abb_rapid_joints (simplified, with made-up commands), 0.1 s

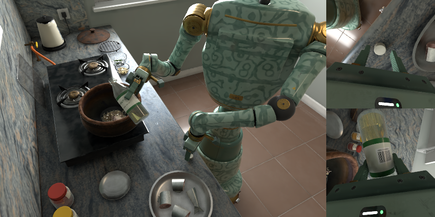R joints -10 19 26 137 45 -60 81, 438 -392 1170, 98 -5 -20, 21 42 88, 59. L joints 60 -12 -97 60 -145 84 132, 384 -131 882, 7 -7 -100, 97 -22 8, 54. Torso joints 460. Camera 956 -63 1714, -67 -24 -70, -34 94 1
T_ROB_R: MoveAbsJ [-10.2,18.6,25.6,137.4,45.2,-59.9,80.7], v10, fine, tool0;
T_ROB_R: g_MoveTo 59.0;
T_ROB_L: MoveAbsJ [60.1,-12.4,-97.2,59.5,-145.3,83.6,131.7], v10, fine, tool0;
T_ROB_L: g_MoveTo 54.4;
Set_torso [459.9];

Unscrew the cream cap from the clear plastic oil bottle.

T_ROB_R: MoveAbsJ [-9.6,14.4,27.6,135.4,44.5,-54.7,81.8], v200, fine, tool0;
T_ROB_R: g_MoveTo 54.4;
T_ROB_L: MoveAbsJ [64.1,-8.9,-96.9,69.1,-145.2,88.4,134.2], v400, fine, tool0;
T_ROB_L: g_MoveTo 66.4;
